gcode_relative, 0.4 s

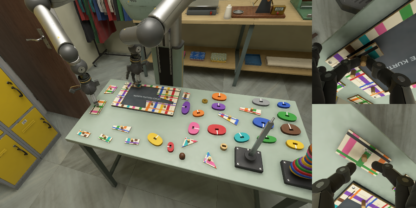R 469 -211 831, 0 -1 -100, -63 -78 1, 26, tips 0 -23 145, 23 103 129, 0 21 147, -23 103 129. L 242 -74 829, 12 -13 -98, 55 83 -4, 7, tips 0 12 145, 23 -78 145, 0 -12 146, -23 -78 145. Base. Camera 926 450 1478, -61 -35 -71, -42 90 -10

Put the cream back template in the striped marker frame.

T1 G91 G1 X1.1 Y-1.4 Z-20.4 A0.0 B0.0 C0.0 S15.3
T1 M100 (thumb) 0.0 5.7 -0.1
T1 M100 (middle) 0.0 -5.1 0.1
T2 G91 G1 X0.4 Y0.2 Z-7.7 A0.0 B0.0 C0.0 S0.0
